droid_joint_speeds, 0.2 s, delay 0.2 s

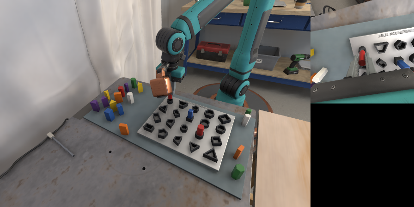R joints 20 -5 120 0 65 -31, 543 -178 818, 0 0 -100, -18 98 1, 17. Camera 1021 135 1244, -58 -49 -65, -61 79 -6

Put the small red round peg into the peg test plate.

[0.00, 0.02, 0.04, 0.00, -0.07, 0.00, 1.00]
